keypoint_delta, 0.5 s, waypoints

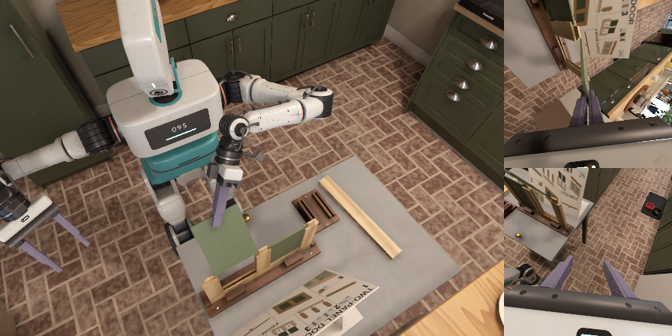R -488 819 285, 44 84 -32, -62 2 -79, 74. L -111 798 365, -21 72 -67, 37 -57 -73, 5. Base. Camera 1171, -2 83 56, 100 2 0

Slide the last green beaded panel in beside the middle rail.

R500500500 L499516500499503502503498496 B500500500
